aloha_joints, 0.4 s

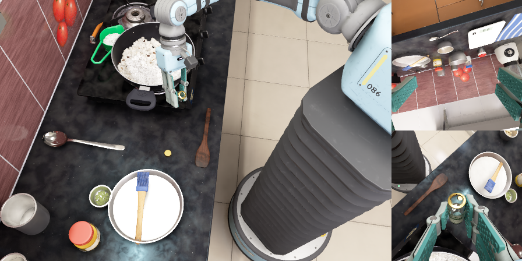R joints 4 72 101 -86 82 -80, 359 -386 244, 20 39 -90, 98 -4 20, 25. L joints 20 30 87 74 -65 -64, 528 237 223, 61 -62 -50, 78 59 21, 120. Torso joints 488. Camera 662 38 999, -32 -36 -88, -79 61 4
[0.349, 0.530, 1.525, 1.290, -1.143, -1.115, 1.00, 0.075, 1.259, 1.756, -1.509, 1.425, -1.397, 0.21, 0.488]

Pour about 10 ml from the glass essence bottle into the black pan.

[0.350, 0.530, 1.525, 1.289, -1.143, -1.114, 1.00, 0.149, 1.302, 1.712, -1.522, 1.634, -1.673, 0.00, 0.488]
